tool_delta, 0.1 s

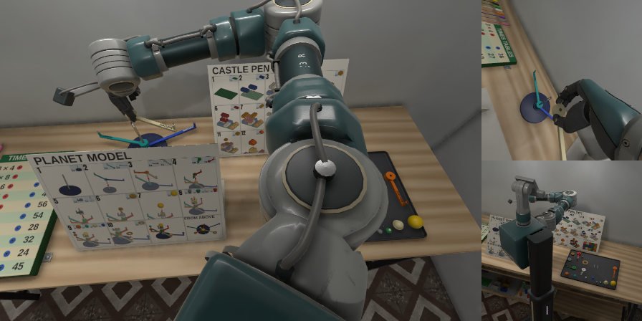R -295 457 431, 2 100 0, -62 1 79, 22, tips 16 29 124, 24 64 125, 6 66 126, -10 43 56, -22 42 51. Base. Head -62 58. Camera 693, 0 85 53, 100 0 0

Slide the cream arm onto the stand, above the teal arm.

R500499499500500500485t502519494i498491497m500490496r500500500l501500500 B500495516
